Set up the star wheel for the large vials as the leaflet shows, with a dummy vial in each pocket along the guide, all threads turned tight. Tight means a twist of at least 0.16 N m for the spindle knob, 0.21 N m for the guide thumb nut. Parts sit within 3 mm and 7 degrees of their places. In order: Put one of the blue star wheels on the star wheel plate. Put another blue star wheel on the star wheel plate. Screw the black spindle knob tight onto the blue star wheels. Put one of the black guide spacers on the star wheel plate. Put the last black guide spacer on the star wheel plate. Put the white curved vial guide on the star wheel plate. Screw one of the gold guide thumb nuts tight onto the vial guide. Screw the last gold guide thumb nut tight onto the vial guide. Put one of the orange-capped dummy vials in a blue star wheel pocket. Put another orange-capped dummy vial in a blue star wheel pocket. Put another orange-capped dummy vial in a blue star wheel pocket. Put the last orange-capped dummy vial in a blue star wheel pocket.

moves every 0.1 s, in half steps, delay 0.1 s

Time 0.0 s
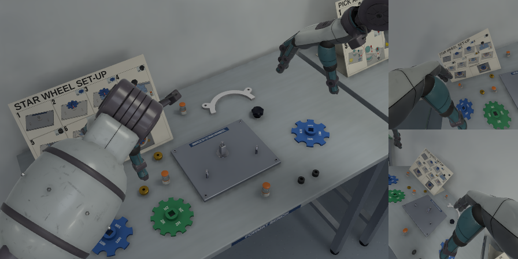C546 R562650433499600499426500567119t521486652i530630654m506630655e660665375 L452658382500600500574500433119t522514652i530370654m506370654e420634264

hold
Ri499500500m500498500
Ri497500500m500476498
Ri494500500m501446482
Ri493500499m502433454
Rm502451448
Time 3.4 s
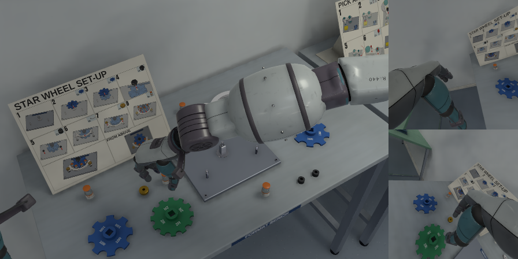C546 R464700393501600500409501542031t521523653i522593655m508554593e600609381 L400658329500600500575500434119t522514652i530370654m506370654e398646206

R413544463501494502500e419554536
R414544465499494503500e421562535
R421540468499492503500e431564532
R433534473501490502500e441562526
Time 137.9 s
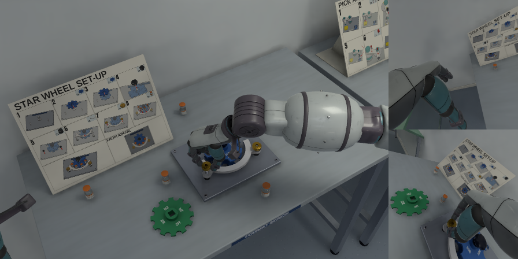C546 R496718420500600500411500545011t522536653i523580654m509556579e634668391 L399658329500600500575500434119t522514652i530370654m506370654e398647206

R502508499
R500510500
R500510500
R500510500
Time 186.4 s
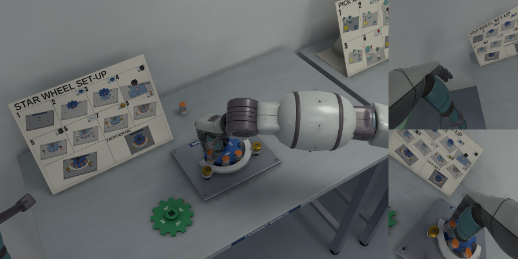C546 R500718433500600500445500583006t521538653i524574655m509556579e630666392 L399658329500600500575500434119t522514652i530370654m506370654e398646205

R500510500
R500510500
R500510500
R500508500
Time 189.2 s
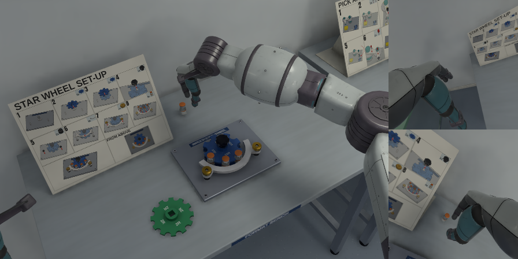C546 R484708485500600498454502589016t522533653i523584655m508554593e594659400 L399658329500600500575500434119t522514652i530370654m506370654e398646205

R491522537
R496520518503502501500
R499514507
hold
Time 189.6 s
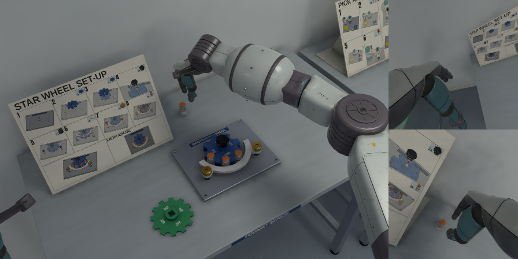C546 R482713494500600499456501590016t522533653i523584655m508554593e585662401 L399658329500600500575500434119t522514652i530370654m506370654e398646205

hold
hold
hold
R491514500
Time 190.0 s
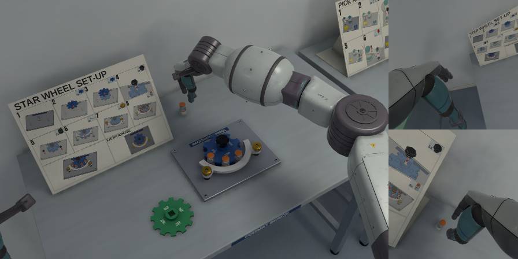C546 R482713495500600500457500590016t522533653i523584655m508554593e585662401 L399658329500600500575500434119t522514652i530370654m506370654e398646205

R480528502
R473540501
R476542502
R485534502
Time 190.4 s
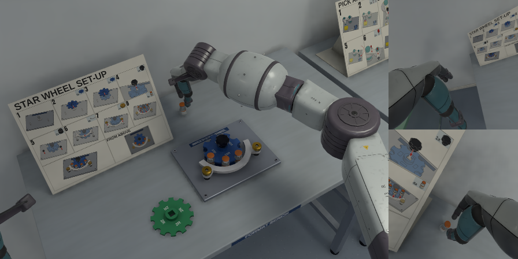C546 R478720495500600500457500590016t522533653i523584655m508554593e582664401 L399658329500600500575500434119t522514652i530370654m506370654e398646205

R494524501t500501500i500497500
R500512500t500504500i501494500
hold
R500502500t500504500i501494500
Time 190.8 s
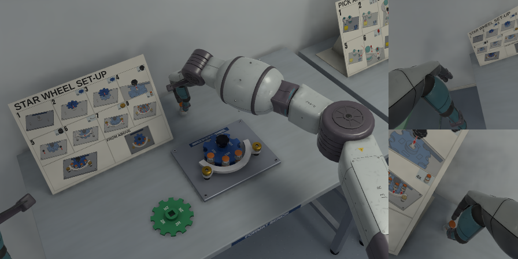C546 R476724495500600500457500590012t522535653i523580655m508554593e580667401 L400658329500600500575500434119t522514652i530370654m506370654e398646205

R500504500t499503500i500494500
Rt499503500i500494500
Rt500499500i500498499
Rt501505499i501494498m500500499
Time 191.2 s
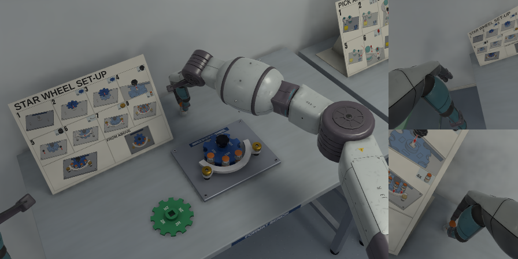C546 R476725495500600500457500590007t521537653i524575656m508554593e580667401 L399658329500600500575500434119t522514652i530370654m506370654e398646205

Rt502512497i502489496m500499496
Rt502516496i502486496
Rm500500496
Rt502515496i503486496m500500496
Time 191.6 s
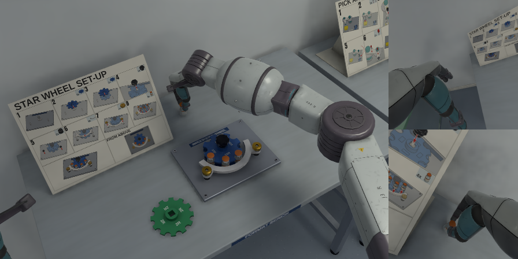C546 R476725495500600500457500590005t521538653i524574655m508554589e580667401 L399658329500600500575500434119t522514652i530370654m506370654e398646205

Rm500500496
Ri502486495m500500496
Rm500500496
R500498500
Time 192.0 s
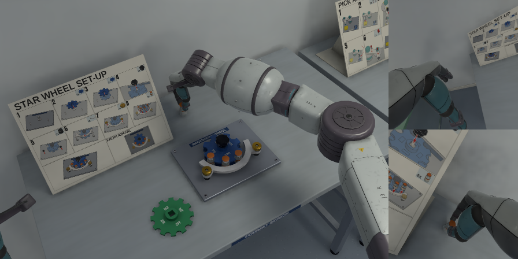C546 R476725495500600500457500590005t521538653i524574655m509554584e580667401 L399658329500600500575500434119t522514652i530370654m506370654e398646205

R503484496m500500496e504488500
R509466491e513476499
R525448475500498500500
R542442456500496500500m500502498
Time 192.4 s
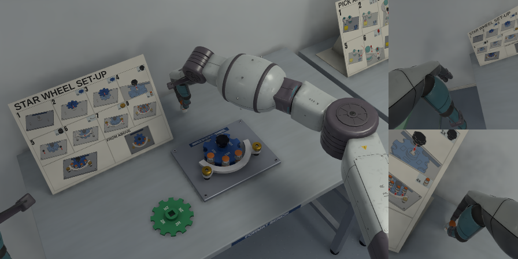C546 R478720494500600500457500590005t521538653i524574655m509554580e582664401 L399658329500600500575500434119t522514652i530370654m506370654e398646205

R560450444500496500500
R565462436498494501500
R570472432497494499500e601494485 Le500500500
R571480431497494499500e599498482
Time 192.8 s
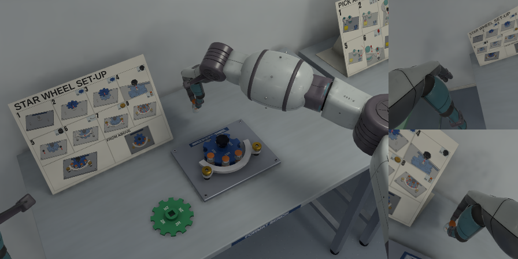C546 R490710481499600501453499588006t521538653i524574655m509556579e601661399 L400658329500600500575500433119t522514652i530370654m506370654e398646205

R570484429497494499500e598506478
R572490428497494499500e591510475 Le498506501
R573500430497494499500e587512472
R573508430497494499500
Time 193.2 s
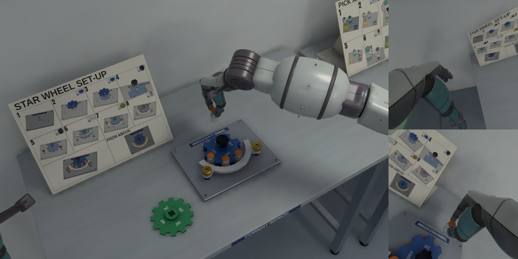C546 R506707465499600502450498586006t521538653i524574655m509556579e622662395 L400658329500600500575500434119t522514652i530370654m506370654e398646205

R568508433497494499500
R564512437497494499500
R552514449
R539516460497496499500
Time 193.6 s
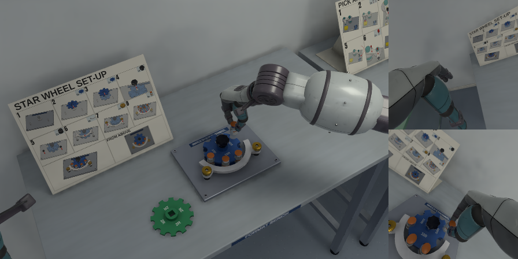C546 R520709451499600502446498584006t521538653i524574655m509556579e641667387 L400658329500600500575500434119t522514652i530370654m506370654e398647206

R524516473
R515516485
R507512496497500499500
R502508499
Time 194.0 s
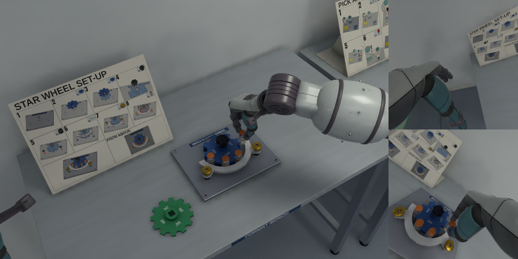C546 R525712446499600501445499583006t521538653i524574655m509556579e648670383 L399658329500600500575500434119t522514652i530370654m506370654e398647206

hold
hold
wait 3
R500502500499500498500
R498506501496500497500
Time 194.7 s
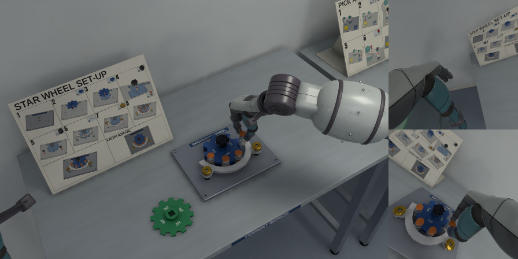C546 R525713446499600500445500583006t521538653i524574655m509556579e648670383 L399658329500600500575500434119t522514652i530370654m506370654e398647206

R497510502
R498510501
R498508501t503515496
R496504500
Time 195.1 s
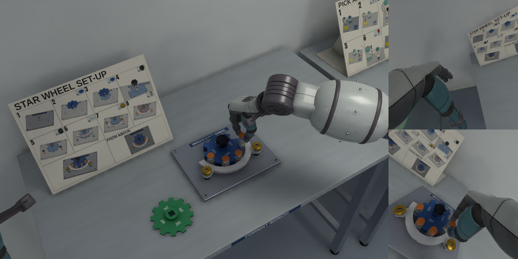C546 R525714446501600499445502583006t521538653i524574655m509556579e647670384 L399658329500600500575500434119t522514652i530370654m506370654e398647206

R495504498
R497506499
R500510500
R500510500
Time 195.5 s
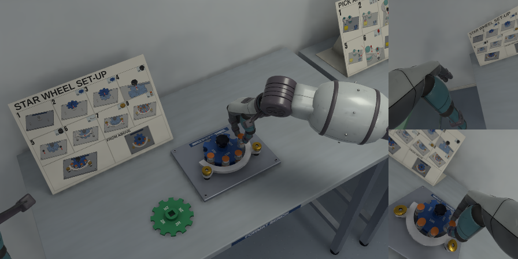C546 R524715446501600499445502583006t522538653i524574655m509556579e647670384 L399658329500600500575500434119t522514652i530370654m506370654e398647206

R500510500
R500510500
R500510500
R500510500
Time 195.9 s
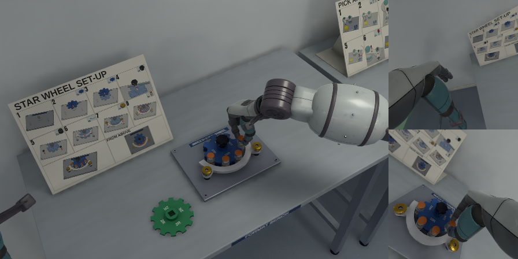C546 R524718446501600498445502583006t522538653i524574655m509556579e647671384 L399658329500600500575500434119t522514652i530370654m506370654e398647206

R500510500
R500510500
R500510500
R500510500
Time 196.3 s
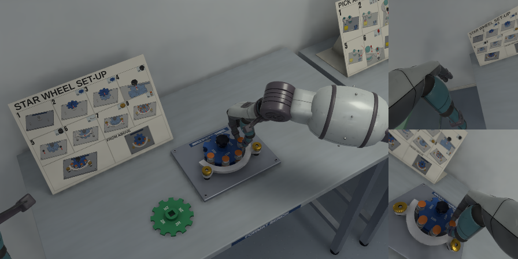C546 R524720446501600499445501583006t522538653i524574655m509556579e647671384 L399658329500600500575500434119t522514652i530370654m506370654e398647206

R502508499
hold
R500500500
hold
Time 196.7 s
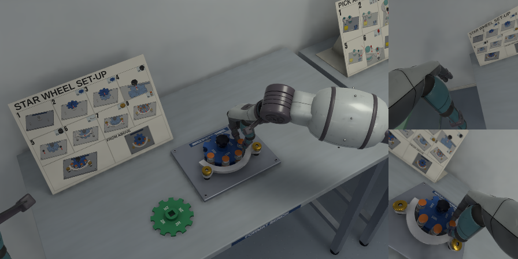C546 R524721446501600499445501583006t522538653i524574655m509556579e647671384 L399658329500600500575500434119t522514652i530370654m506370654e398647206

hold
Rt501508498i501493498
R500498500t500501500i500499500
Rt500499500i500501500
R500496500t500499500
Rt500499500i500500499
